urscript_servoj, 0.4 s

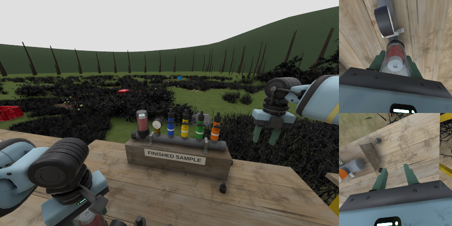R joints 144 44 -108 67 -74 97 -140, 602 -382 229, 0 -1 -100, -32 -95 1, 45. L joints 117 54 -81 130 94 -97 -53, 393 214 120, 0 0 -100, -78 63 0, 56. Torso joints 380. Base. Camera 217 0 501, 93 0 -37, 0 -100 0
servoj([2.5136, 0.7630, -1.8863, 1.1628, -1.2925, 1.6980, -2.4487]) # right
rq_move(151) # right
servoj([2.0449, 0.9348, -1.4059, 2.2620, 1.6426, -1.6920, -0.9220]) # left
rq_move(126) # left
set_torso([0.380])
set_base([0.000, 0.000, 0.0000])

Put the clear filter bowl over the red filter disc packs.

servoj([2.5163, 0.7648, -1.8859, 1.1667, -1.2924, 1.6989, -2.4467]) # right
servoj([2.0316, 0.9446, -1.3876, 2.2718, 1.6452, -1.6904, -1.8473]) # left
rq_move(135) # left
